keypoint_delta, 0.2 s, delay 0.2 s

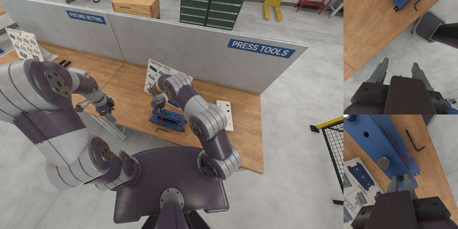R -89 726 461, 0 100 0, -68 0 -73, 20. L -332 552 322, 0 100 1, 36 1 -93, 66. Base. Camera 866, 0 86 50, 100 0 0

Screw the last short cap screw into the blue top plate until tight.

R530458495498500514504501485 L500500500500500500500500500 B500500500
